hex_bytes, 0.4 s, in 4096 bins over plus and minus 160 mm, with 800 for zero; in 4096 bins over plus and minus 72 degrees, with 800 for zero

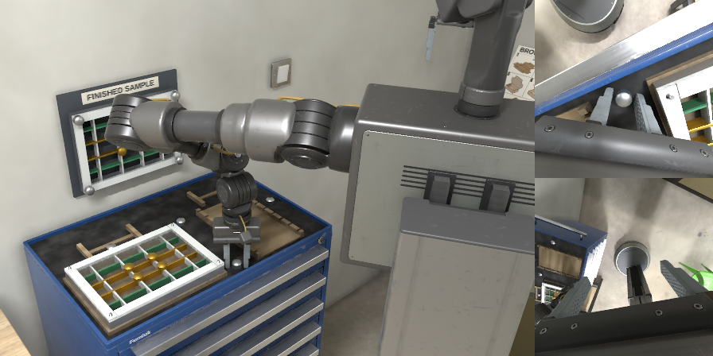R 436 353 1213, 0 100 0, 96 0 -26, 110. L -54 842 1077, 0 100 0, -100 0 -6, 34. Base. Camera 850, 1 49 87, 100 -3 0

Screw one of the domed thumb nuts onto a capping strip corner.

8008008008008008000007FE8037E8800800800FEF800800800
